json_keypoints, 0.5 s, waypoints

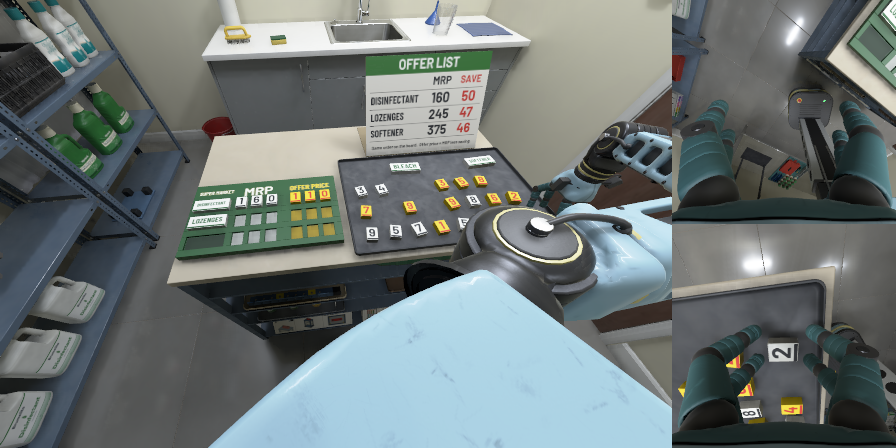R 33 -740 42, -1 1 -100, -77 64 1, 45, tips 19 -31 131, 19 30 131, -19 30 130, -19 -31 131. L 472 271 277, 0 0 -100, 0 -100 0, 112, tips 19 66 131, 19 -66 131, -19 -66 131, -19 66 131. Base. Head -40 54. Camera 107 -48 528, 45 -37 -81, -64 -77 0
{"right": {"points": [34.0, -740.5, 162.2, 58.5, -760.6, 42.0, 8.2, -719.2, 42.5], "thumb": [18.6, -30.8, 130.7], "index": [18.6, 30.5, 130.6], "middle": [-18.6, 30.4, 130.4], "ring": [-18.6, -31.0, 130.8]}, "left": {"points": [472.1, 271.2, 397.4, 471.9, 205.4, 277.4, 471.8, 337.1, 277.4], "thumb": [18.6, 66.1, 131.0], "index": [18.6, -66.1, 131.0], "middle": [-18.6, -66.1, 131.0], "ring": [-18.6, 66.1, 131.0]}, "base": [0.0, 0.0, 0.000], "head": [-0.698, 0.948]}

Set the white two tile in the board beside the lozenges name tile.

{"right": {"points": [36.0, -740.3, 144.3, 60.5, -760.5, 24.1, 10.1, -719.0, 24.6], "thumb": [18.6, -31.1, 130.5], "index": [18.6, 30.2, 130.7], "middle": [-18.6, 30.6, 130.4], "ring": [-18.6, -30.6, 130.9]}, "left": {"points": [472.0, 271.3, 397.5, 471.8, 205.3, 277.5, 471.8, 337.0, 277.4]}, "base": [-0.1, -0.1, 0.000]}
